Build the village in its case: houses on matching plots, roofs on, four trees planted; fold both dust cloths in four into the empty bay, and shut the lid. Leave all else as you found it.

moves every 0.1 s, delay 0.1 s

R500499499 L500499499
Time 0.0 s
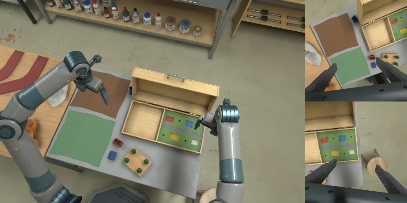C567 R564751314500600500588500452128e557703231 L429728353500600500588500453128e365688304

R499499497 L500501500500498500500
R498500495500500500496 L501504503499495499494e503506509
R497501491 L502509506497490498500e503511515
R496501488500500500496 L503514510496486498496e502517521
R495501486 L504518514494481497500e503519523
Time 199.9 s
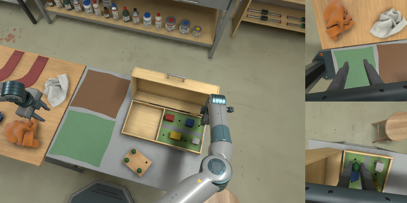C567 R567790342499600499476499403025e548694264 L361755338500600500523500597049e279677319

R500527499
R499516499
R499508499
hold
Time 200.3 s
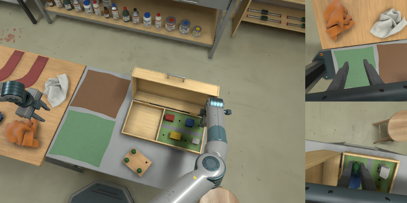C567 R568797342500600500476499403025e546698265 L361755338500600500523500597049e279677319

hold
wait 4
R498498498
hold
hold
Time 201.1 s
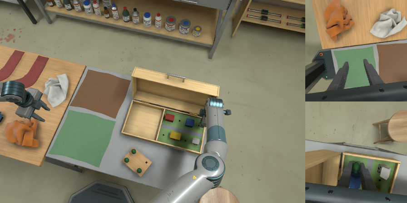C567 R567797342500600500476500403025e546698265 L361755338500600500523500597049e279677319

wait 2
R498499499
R498500499
R497501499
R496502499
R496502499
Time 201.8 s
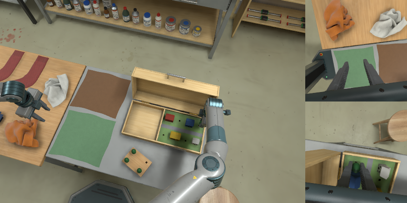C567 R567798342500600500476499403025e546698265 L361755338500600500523500597049e279677319

R496502499
R497502499
hold
hold
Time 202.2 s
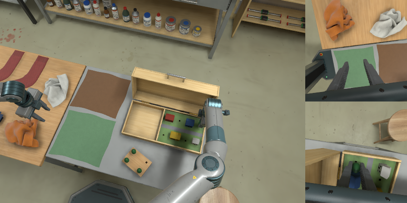C567 R566799342500600500476499403025e546699266 L361755338500600500523500597049e279677319

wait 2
R499499499
R498500500
R498502500
R499504500
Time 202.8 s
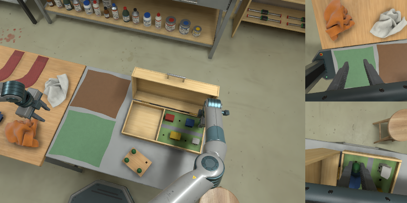C567 R566799342500600500476499403025e545699266 L361755338500600500523500597049e279677319

R499505499
R499506499
R499506499
R499506499
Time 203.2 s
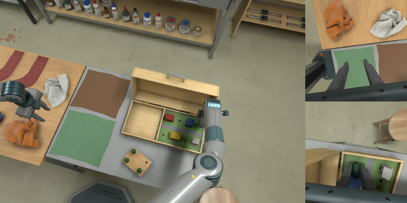C567 R566801342500600499476499403025e545700267 L361755338500600500523500597049e279677319

R499506499
R499506498
R499506498
R499506498
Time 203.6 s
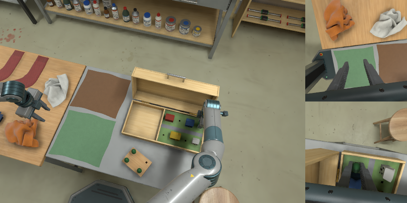C567 R566804342500600500476499403025e544702267 L361755338500600500523500597049e279677319

R499506499
R499506499
R499504499
R499499499
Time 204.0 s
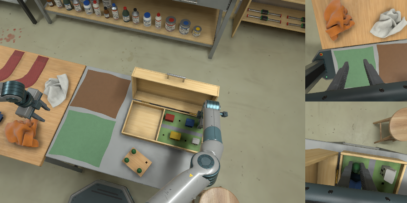C567 R566805342500600499476499403025e543703268 L361755338500600500523500597049e279677319

hold
hold
hold
hold
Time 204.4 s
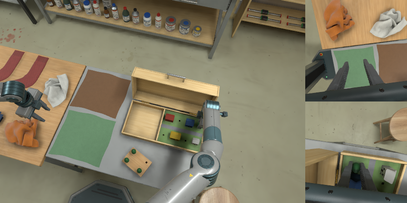C567 R566805342500600499476499403025e543703268 L361755338500600500523500597049e279677319

hold
R499499499501500500516
hold
hold
hold
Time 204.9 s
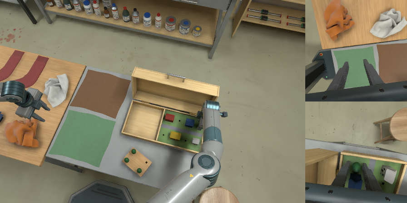C567 R566805343500600500476500403041e543703267 L361755338500600500523500597049e279677319

hold
hold
hold
R499489499
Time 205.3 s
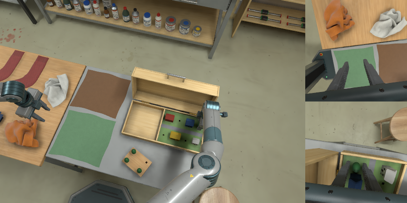C567 R566805343500600500476500403041e544703267 L361755338500600500523500597049e279677319

R499479499
R499464499
R497455497499500500500
R485454492
